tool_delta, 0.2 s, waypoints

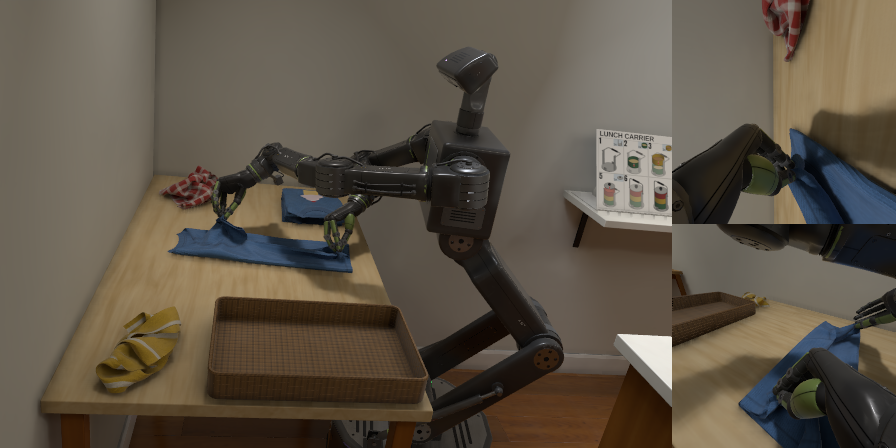R 99 675 1490, 7 84 -54, -93 -13 -33, 0, tips 13 46 122, 22 49 125, 2 49 126, -12 47 122, -28 49 109. L -235 647 1556, -18 74 -65, 93 -9 -36, 0, tips 16 -38 125, 22 -51 126, 4 -48 125, -12 -47 122, -28 -49 109. Base. Camera 722, 5 38 93, 99 -13 0

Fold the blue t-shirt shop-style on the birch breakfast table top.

R499500500499500500500t505524487i497483492m503491495r500500500l500500500 L503499501500500501500t503465483i497520491m500506496r500500500l500500500
